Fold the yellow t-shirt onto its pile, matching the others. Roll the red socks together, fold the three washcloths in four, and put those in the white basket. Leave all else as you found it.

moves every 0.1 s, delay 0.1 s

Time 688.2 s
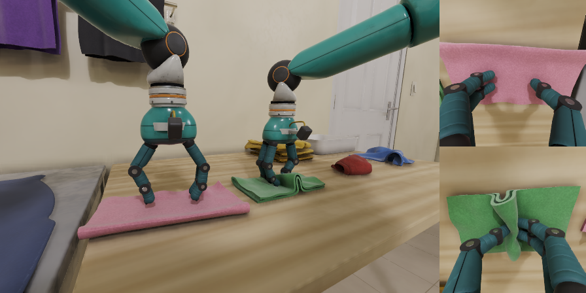C509 R535538360500600501409500458009t500488643i512513645m488513645e594456318 L479534328500600500405500470059t500539646i512462647m488462646e433443278 E477509

L500503500
L500503500
L500503500
L501503501
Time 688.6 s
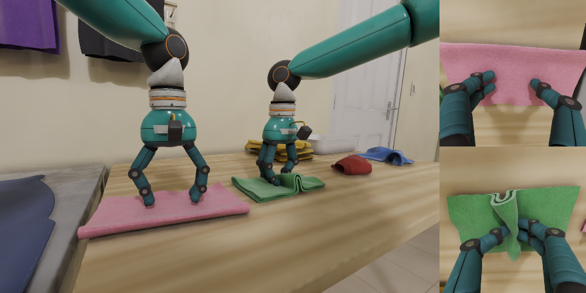C509 R535538360500600501409500458009t500488643i512513645m488513645e594456318 L479535328500600500405500470059t500539646i512462647m488462646e433444278 E477509

L501503501
L500503500
L500503500
L500503500
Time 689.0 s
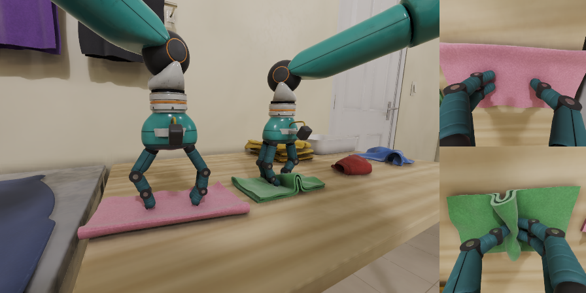C509 R535538360500600501409500458009t500488643i512513645m488513645e594456318 L479536328500600500405500470059t500539646i512462647m488462646e433445279 E477509

L500503501
L500503500
L500503500t500499500i500501500m500501500
Lt500492499i500506499m500506500
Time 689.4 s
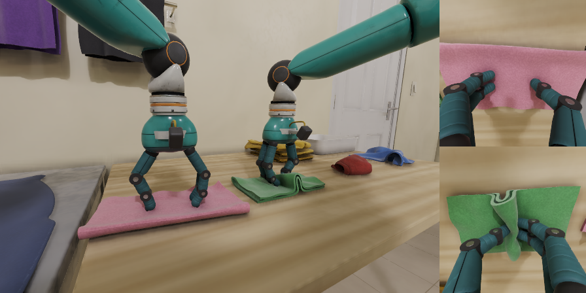C509 R535538360500600501409500458009t500488643i512513645m488513645e594456318 L479537328500600501405500470059t500539646i512462647m488462646e433445279 E477509

L500503500t500485497i500512498m500511499
Lt500481496i500515498m500514498
Lt500486497m500512498
Lt500494500
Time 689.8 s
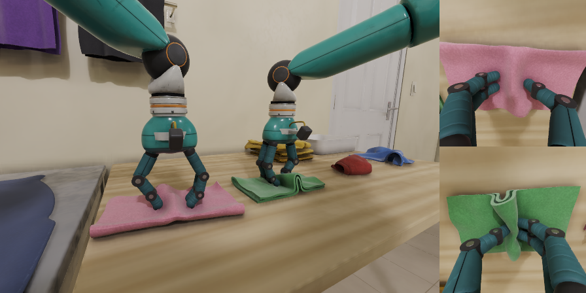C509 R535538360500600501409500458009t500488643i512513645m488513645e594456318 L479537328500600501405500470034t500524643i512473645m488472645e433445279 E477509

L499502500i500504500m500504500
Lt500502502i500501501m500501501
L500503501
Lm500500501
Lt500502501
